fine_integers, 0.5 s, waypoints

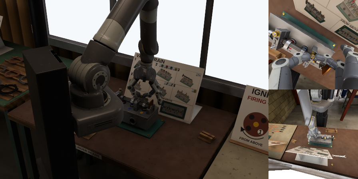R 430 262 157, -9 6 -99, 84 -53 -11, 11, tips 0 -20 158, 30 97 175, 0 15 160, -30 96 176. Base. Camera -316 -1042 1078, 41 76 -51, 88 -47 0
42993,26217,15653,-26642,-14767,762,1086,0,-1957,15807,3034,9657,17517,0,1459,15975,-3034,9605,17592,0,0,0

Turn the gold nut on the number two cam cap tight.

43006,26386,15641,-14673,-27201,1470,1559,0,-2160,15800,3034,11996,16066,0,1747,15972,-3034,11759,16299,3,2,-1
